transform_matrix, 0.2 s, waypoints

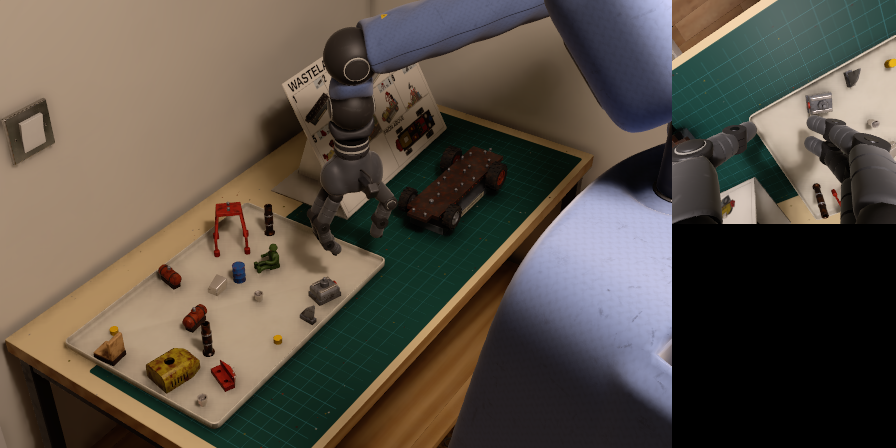R 775 -230 105, 0 -1 -100, 27 96 -1, 64, tips 0 -48 177, 15 39 178, -15 39 178. Base. Camera -299 648 1151, 63 -50 -59, -62 -78 -1
matrix: -0.963 0.268 0.001 0.775 0.268 0.963 -0.011 -0.230 -0.004 -0.011 -1.000 0.105; gripper: 0.064; thumb: 0.000 -0.048 0.177; index: 0.015 0.039 0.178; middle: -0.015 0.039 0.178
base: 0.000 0.000 0.000

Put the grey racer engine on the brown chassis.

matrix: -0.995 0.098 -0.001 0.768 0.098 0.995 0.001 -0.183 0.001 0.001 -1.000 0.094; gripper: 0.060; thumb: 0.000 -0.044 0.177; index: 0.015 0.035 0.178; middle: -0.015 0.035 0.178
